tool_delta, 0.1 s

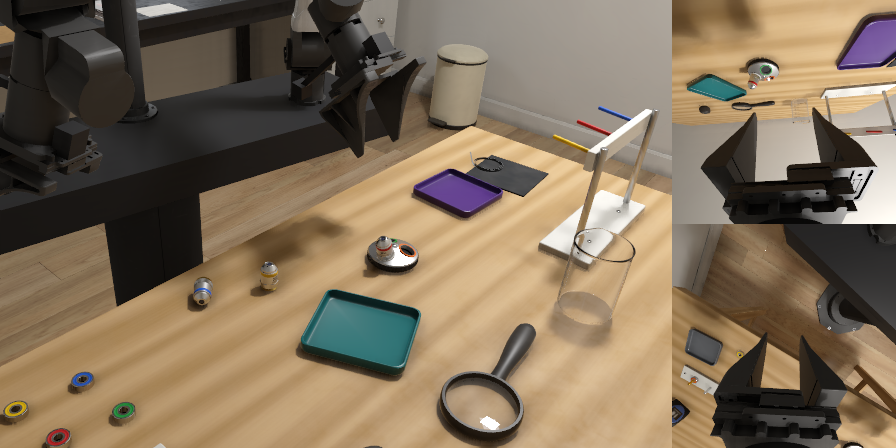R -347 354 610, -29 96 -6, 27 14 95, 44. L 75 374 832, 52 72 -47, 66 0 75, 75. Camera 510, 3 52 85, 100 -6 0

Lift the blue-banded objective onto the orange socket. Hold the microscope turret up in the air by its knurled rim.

R466514503489504522500 L493490523489501490500
